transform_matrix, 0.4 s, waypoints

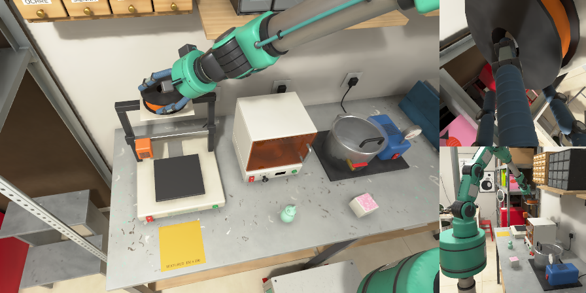R 681 652 418, 41 63 -66, -4 -71 -70, 76. Camera 119 601 910, 58 -15 -80, -20 -98 4
matrix: 0.911 -0.037 0.410 0.681 -0.312 -0.712 0.630 0.652 0.268 -0.702 -0.660 0.418; gripper: 0.076

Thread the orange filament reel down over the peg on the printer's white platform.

matrix: 0.911 -0.036 0.410 0.653 -0.312 -0.711 0.630 0.611 0.268 -0.702 -0.660 0.465; gripper: 0.096
